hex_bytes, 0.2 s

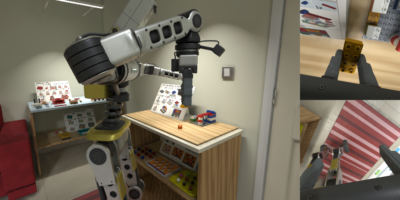R 107 91 523, 0 100 0, -15 0 -99, 110. L 266 293 1355, 0 100 0, 52 0 -85, 30. Base. Camera 442, 0 18 98, 100 2 0

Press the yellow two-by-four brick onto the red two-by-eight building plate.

800800800800800800000965A537FB8087EE7B4FFE800800800
